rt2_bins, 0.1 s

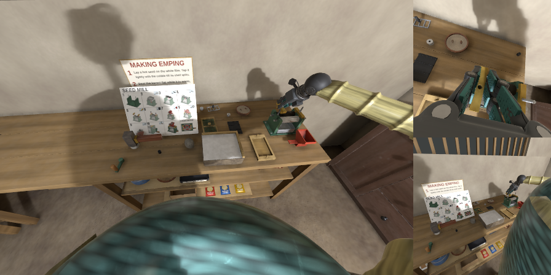R 837 -319 196, 55 14 -82, 25 -97 0, 17. Camera 126 10 675, 63 10 -77, 15 -99 0

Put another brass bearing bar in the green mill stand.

0 128 128 127 128 128 128 254
